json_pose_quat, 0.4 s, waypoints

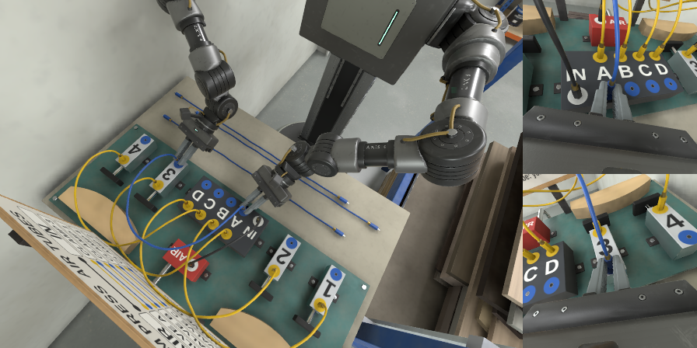R 689 -216 74, 84 -12 -53, -15 -99 0, 12. L 688 35 75, 80 -27 -53, -32 -95 0, 10. Base. Camera 865 160 768, -37 -20 -91, -59 80 7
{"right": {"position": [0.689, -0.216, 0.074], "rotation": [0.035, 0.873, -0.064, 0.482], "gripper": 0.012}, "left": {"position": [0.688, 0.035, 0.075], "rotation": [0.079, 0.863, -0.140, 0.478], "gripper": 0.010}, "base": [0.000, 0.000, 0.000]}

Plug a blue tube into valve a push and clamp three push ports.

{"right": {"position": [0.688, -0.215, 0.077], "rotation": [0.035, 0.871, -0.065, 0.485], "gripper": 0.024}, "left": {"position": [0.687, 0.035, 0.077], "rotation": [0.078, 0.862, -0.141, 0.481], "gripper": 0.024}}
